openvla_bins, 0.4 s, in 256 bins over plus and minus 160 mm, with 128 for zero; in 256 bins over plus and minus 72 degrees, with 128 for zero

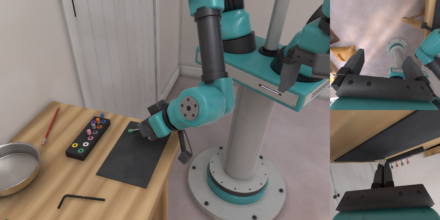R -52 48 736, -68 30 67, -56 38 -73, 2. L 236 -22 427, 0 79 61, -67 -46 59, 94. Camera 538, 0 -79 -61

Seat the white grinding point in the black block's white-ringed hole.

108 117 121 90 151 165 0 128 128 128 128 128 128 255
